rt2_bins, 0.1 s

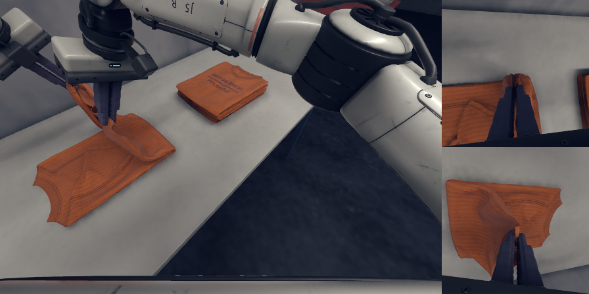R 442 257 220, -2 46 -89, -69 64 34, 5. L 576 413 220, 46 2 -89, 69 -64 34, 5. Base. Head 0 52. Camera 145 0 488, 62 0 -78, 0 -100 0

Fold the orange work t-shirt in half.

0 128 128 127 128 128 128 241 128 128 128 128 128 128 241 128 128 129 128 128
